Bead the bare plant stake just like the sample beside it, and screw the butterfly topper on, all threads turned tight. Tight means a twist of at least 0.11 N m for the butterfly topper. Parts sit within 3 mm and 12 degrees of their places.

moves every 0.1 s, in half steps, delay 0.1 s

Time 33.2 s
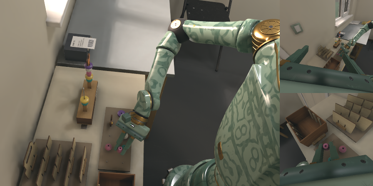C552 R507716353457567440419500559020e557650446 L530618274439534572579534551110e608649210

R470450557500534500500e529500536
R466454562500536500500
R465456563498536501500
R466456565498536501500
R465456568501536502500
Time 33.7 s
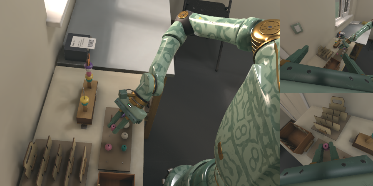C552 R498703370440567457443501582020e563648455 L530618274439534572579534551110e608650210

R464456566501536502500
R466454565500536500500
R467454567500536500500
R467456567500536500500
R467456567500536500500
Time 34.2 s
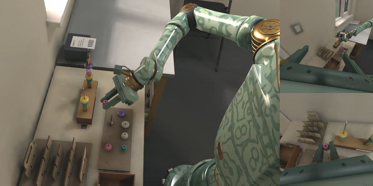C552 R489693386430567477470501595020e566643459 L530618274439534572579534551110e608650210

R462456556500532500500
R456458545501528502500
R453462524501518502500
R459470508
R474484502
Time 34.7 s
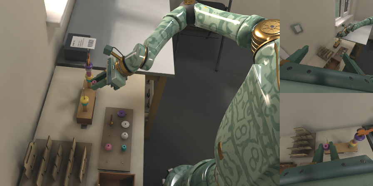C552 R478683396426567492489500599020e562639457 L530618274439534572579534551110e608649210

hold
hold
R503498500
R497500500
R479502498
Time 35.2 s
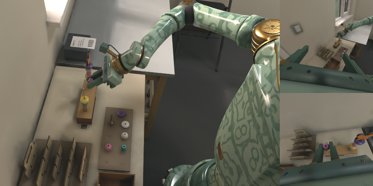C552 R476682396426567492489500599020e561639457 L530618274439534572579534551110e608649210

R463506497
R470510497
R486512498
R497514500
R500520500
